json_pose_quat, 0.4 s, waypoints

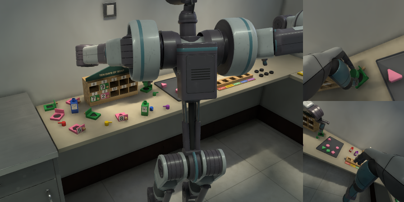R 386 -513 326, -1 0 -100, 97 23 -1, 119, tips 21 -14 152, 30 130 154, 6 130 155. L 704 58 65, 0 0 -100, -80 -60 0, 18, tips 21 -32 153, 23 -85 154, 9 -55 79. Camera -1004 349 897, 85 -16 -49, -18 -98 2
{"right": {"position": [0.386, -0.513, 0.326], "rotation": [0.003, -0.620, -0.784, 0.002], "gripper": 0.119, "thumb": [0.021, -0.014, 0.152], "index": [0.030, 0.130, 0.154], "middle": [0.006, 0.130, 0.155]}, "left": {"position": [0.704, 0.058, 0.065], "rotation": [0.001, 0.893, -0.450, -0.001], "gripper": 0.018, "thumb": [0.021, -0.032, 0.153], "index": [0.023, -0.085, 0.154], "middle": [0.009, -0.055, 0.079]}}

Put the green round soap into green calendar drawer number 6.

{"right": {"position": [0.386, -0.513, 0.325], "rotation": [0.003, -0.622, -0.783, 0.003]}, "left": {"position": [0.704, 0.058, 0.047], "rotation": [0.000, 0.891, -0.453, -0.003], "gripper": 0.002, "thumb": [0.023, -0.049, 0.149], "index": [0.025, -0.068, 0.150]}}
